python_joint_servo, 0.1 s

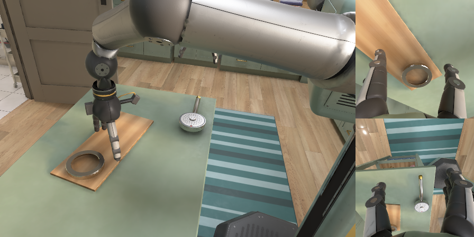R joints 128 43 -133 107 -68 21 -43, 516 -290 976, -1 0 -100, -98 -19 1, 126, tips 0 -75 145, 23 74 147, 0 74 147, -23 74 147. L joints 105 27 -125 79 -65 18 100, 614 227 874, -1 1 -100, -74 67 1, 126, tips 0 76 145, 23 -72 149, 0 -74 146, -23 -74 147. Torso joints 701. Base. Camera 243 717 1364, 27 -78 -56, -93 -36 6
right.servo_j([2.233, 0.759, -2.317, 1.876, -1.195, 0.366, -0.755])
right.gripper.move(0.126)
right.move_thumb(0.000, -0.075, 0.145)
right.move_index(0.023, 0.074, 0.147)
right.move_middle(0.000, 0.074, 0.147)
right.move_ring(-0.023, 0.074, 0.147)
left.servo_j([1.834, 0.468, -2.185, 1.385, -1.135, 0.317, 1.746])
left.gripper.move(0.126)
left.move_thumb(0.000, 0.076, 0.145)
left.move_index(0.023, -0.072, 0.149)
left.move_middle(0.000, -0.074, 0.146)
left.move_ring(-0.023, -0.074, 0.147)
torso.move(0.701)
base.move(0.000, 0.000, 0.000)

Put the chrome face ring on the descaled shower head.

left.servo_j([1.800, 0.471, -2.194, 1.210, -1.158, 0.361, 1.583])
left.move_index(0.023, -0.077, 0.146)
left.move_middle(0.000, -0.073, 0.147)
left.move_ring(-0.023, -0.074, 0.146)
